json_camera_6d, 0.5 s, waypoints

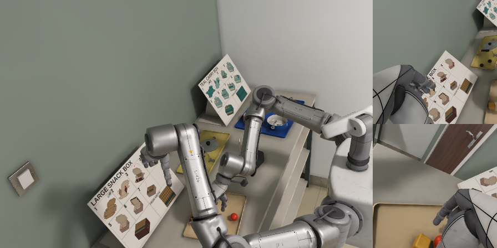R 126 371 1426, 16 81 56, -84 41 -35, 31, tips 13 18 134, 17 83 136, 7 47 80, -11 44 71. L -80 154 1118, 16 81 57, 52 42 -74, 104, tips 9 10 133, 25 -112 135, 6 -113 135, -11 -113 131. Base. Camera 1995, -15 -81 -56
{"right": {"position": [0.126, 0.371, 1.426], "rotation": [0.512, 0.422, -0.748, -0.844, 0.407, -0.348], "gripper": 0.031, "thumb": [0.013, 0.018, 0.134], "index": [0.017, 0.083, 0.136], "middle": [0.007, 0.047, 0.080], "ring": [-0.011, 0.044, 0.071]}, "left": {"position": [-0.080, 0.154, 1.118], "rotation": [0.840, -0.412, 0.354, 0.520, 0.424, -0.741], "gripper": 0.104, "thumb": [0.009, 0.010, 0.133], "index": [0.025, -0.112, 0.135], "middle": [0.006, -0.113, 0.135], "ring": [-0.011, -0.113, 0.131]}, "base": [0.000, 0.000, 0.000]}

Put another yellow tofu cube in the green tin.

{"right": {"position": [0.131, 0.401, 1.447], "rotation": [0.511, 0.422, -0.749, -0.845, 0.407, -0.347], "gripper": 0.007, "thumb": [0.016, 0.035, 0.134], "index": [0.017, 0.066, 0.135], "middle": [0.007, 0.047, 0.080], "ring": [-0.010, 0.044, 0.071]}, "left": {"position": [-0.080, 0.154, 1.118], "rotation": [0.840, -0.411, 0.355, 0.520, 0.423, -0.742], "gripper": 0.104, "thumb": [0.009, 0.010, 0.133], "index": [0.025, -0.112, 0.135], "middle": [0.006, -0.113, 0.135], "ring": [-0.011, -0.113, 0.131]}, "base": [0.000, 0.000, 0.000]}
